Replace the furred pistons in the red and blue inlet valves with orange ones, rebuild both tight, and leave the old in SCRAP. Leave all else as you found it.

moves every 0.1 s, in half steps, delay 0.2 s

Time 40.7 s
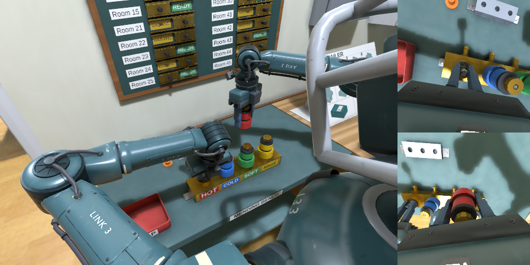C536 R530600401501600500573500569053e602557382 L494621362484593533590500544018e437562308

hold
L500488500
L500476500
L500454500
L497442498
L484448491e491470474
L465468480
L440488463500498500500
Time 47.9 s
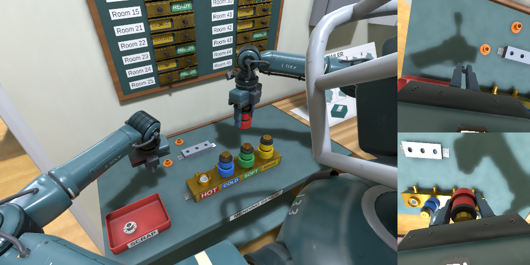C536 R530600401501600500573499569053e602557382 L454617372484593533589500545010e425567289

L518520564
L509518536
L501512516
hold
hold
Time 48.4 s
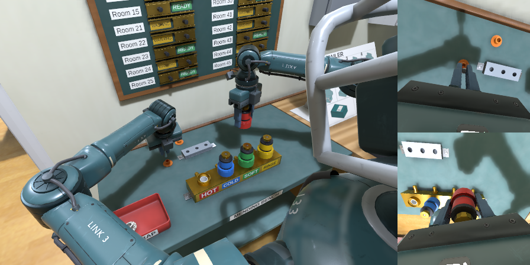C536 R530600401501600500573500569053e602557382 L460621392484593533590500545010e434569307

hold
L500502500
L500506500
L500510500
L502512501
L502512501
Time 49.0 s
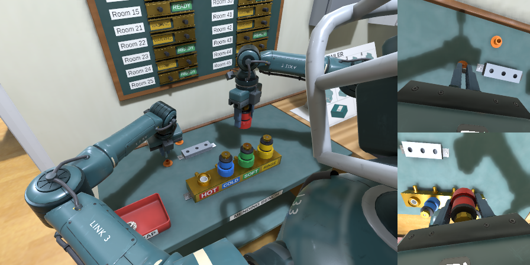C536 R530600401501600500573500569053e602557382 L460622393483593534590500545010e434570307

L502512501
L500510500
L500510500
L500510500
L500512500
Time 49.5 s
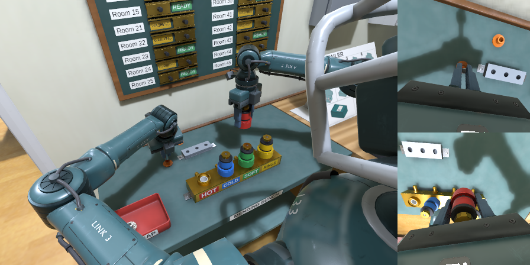C536 R530600401501600500573500569053e602557382 L460626393484593534590500544010e435571307

L500512500
L500510500
L500510500
L501512498
L501512498
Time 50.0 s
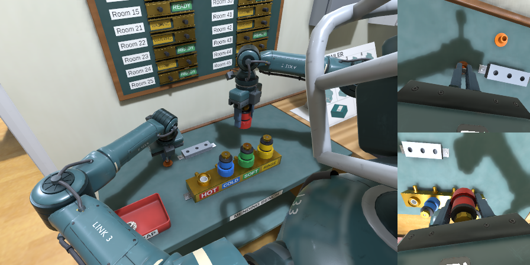C536 R530600401501600500573500569053e602557382 L460628393483593534590500545010e435572307

L500510500
L500508500
hold
hold
L500500500500500500500
hold
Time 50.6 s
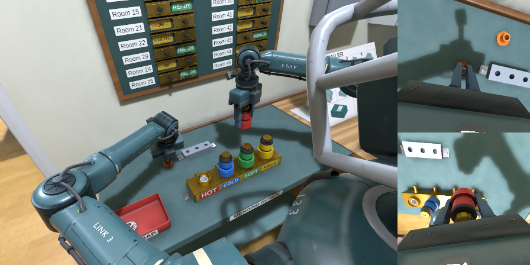C536 R530600401501600500573500569053e602557382 L460630393483593534589500545010e435573308

hold
hold
L500500500500500500517
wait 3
L500500500
L500508500
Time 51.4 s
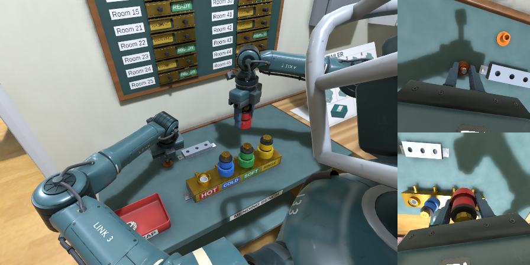C536 R530600401501600500573500569053e602557382 L460631393483593534589500545028e435573308

L500518500500500500473
L500516500
L500508500
hold
hold
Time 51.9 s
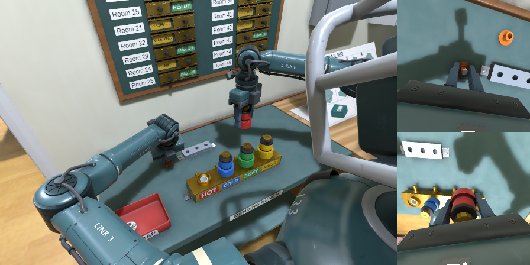C536 R530600401501600500573500569053e602557382 L460633393483593534589500545019e435575308

hold
L500492500
L500478500
L504454498
L510436492
L526424477
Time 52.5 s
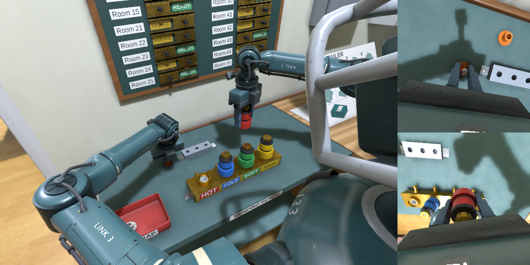C536 R530600401501600500573500569053e602557382 L460631393483593534589500545018e435574308

L542422461
L553422449
L558426445
L563432442
L567438439498502499500
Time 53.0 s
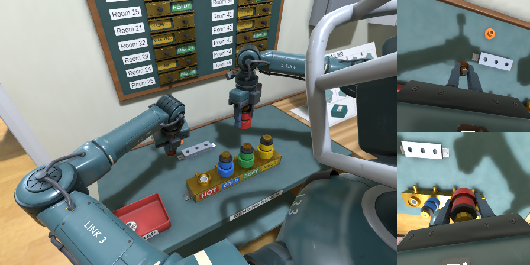C536 R530600401501600500573500569053e602557382 L468612385483592534590500545018e434565305

L571450437
L571466437
L561492445e513476506
L549520454
L537548468
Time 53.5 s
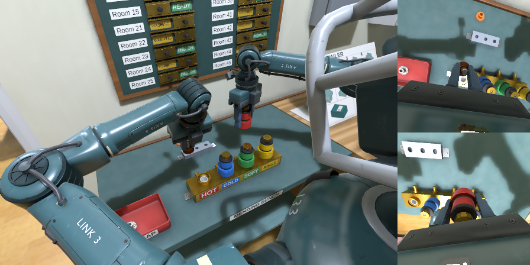C536 R530600401501600500573500569053e602557382 L485598369484592534590500544018e435557304

L524566480
L511558491
L503538495
L501518498
hold
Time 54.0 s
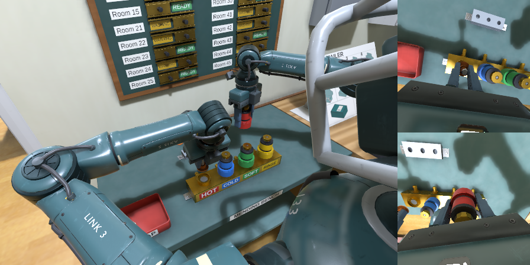C536 R530600401501600500573500569053e602557382 L494608362484593534590500544018e436559307

hold
hold
L500502500
L500506500
L500510500
L500512500
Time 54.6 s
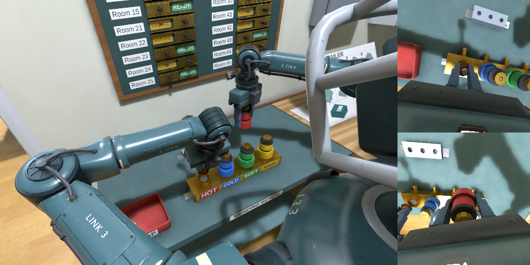C536 R530600401501600500573500569053e602557382 L494612361484593534590500544018e436560307

L500512500
L500510500
L500510500
L500512500
L500512500
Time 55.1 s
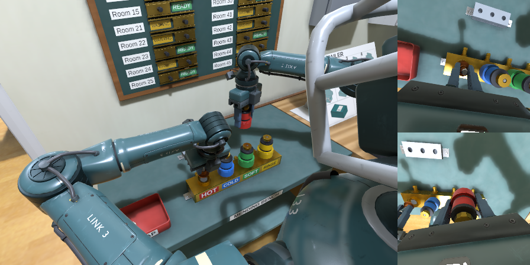C536 R530600401501600500573500569053e602557382 L494615361484593534590500544018e436562308

L501510498
L500510497
L498512499
L500512500
L500510500
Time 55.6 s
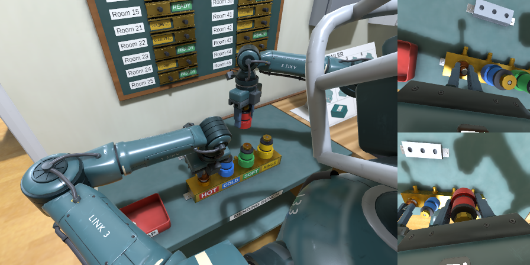C536 R530600401501600500573500569053e602557382 L494618361484593534590500544018e436563308

L500510500
L500510500
L500508500
hold
hold
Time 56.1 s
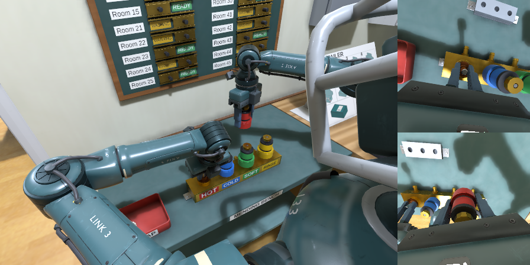C536 R530600401501600500573500569053e602557382 L494621361484593534590500544018e436565308

L500500500
hold
hold
hold
L500500500500500500511
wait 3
L500496500
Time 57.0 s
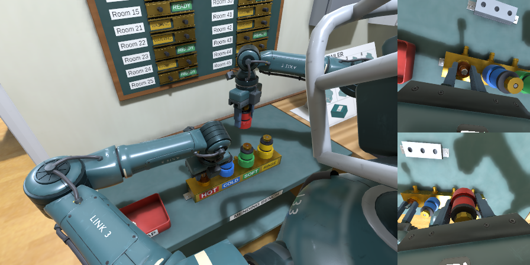C536 R530600401501600500573500569053e602557382 L494621361484593534590500544029e436565308

L500486500
L500468500
L500446500
R498498496 L490436500
R489496488 L465444498
R475492473 L435456496
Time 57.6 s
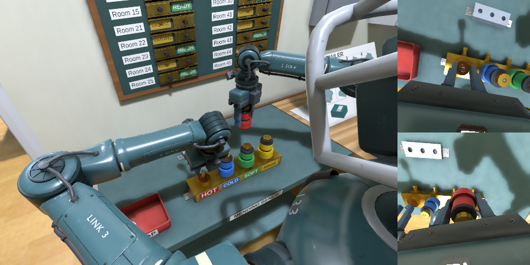C536 R530600401501600500573500569053e602557382 L494614361484593534590500544029e436562307

R457486453 L410464496
R443484435500496500500 L396468495
R434484424500486500500 L391470495
R429490421499480502500 L390472494
R427496420499476502500 L390476494
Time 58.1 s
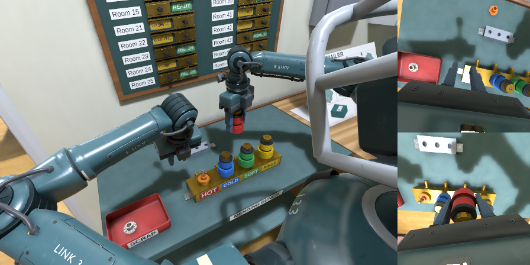C536 R520597390501600500571499570053e596556381 L473602361484593534590500544029e428560293

R428504418500476500500 L391482495e484506440
R430516419500476500500 L397490496
R434530427499476502500 L413496495
R447548443499476502500 L442506496
R463562459500476500500 L470510498
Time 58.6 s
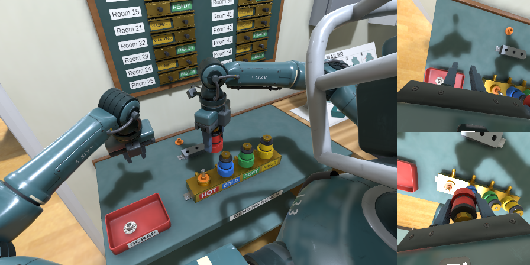C536 R501599368501600500554500584053e577555377 L445597359484593534590499544029e422563276

R480576476500476500500e480532498
R492574490499476502500 L497502500
R500554497499476502500
R500532500500480500500
R500512500500488500500
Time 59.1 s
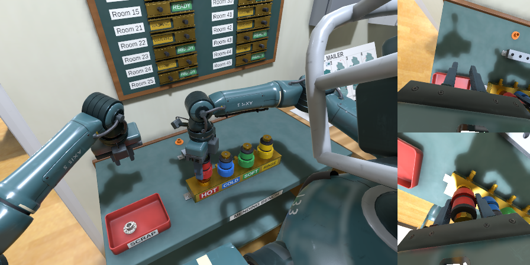C536 R494616361500600500534500594053e568562375 L439598359484593534590500544029e421565272

hold
hold
hold
R500500500
R500504500
R500506500
